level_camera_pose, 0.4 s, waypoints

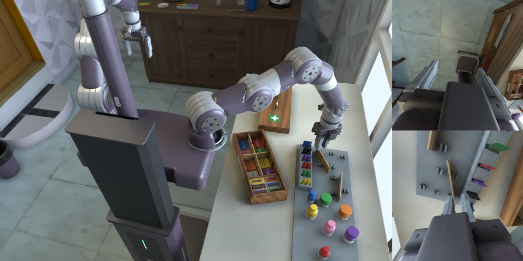R 449 948 800, -2 100 0, -98 -2 -22, 19. L -310 707 1197, 0 100 0, 96 0 -28, 94. Base. Camera 1045, -5 72 69, 100 7 0
R612737450498600500402498478019 L423677549500600500596500472094 B500500500

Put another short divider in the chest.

R616742450499600500401499486019 L422677549
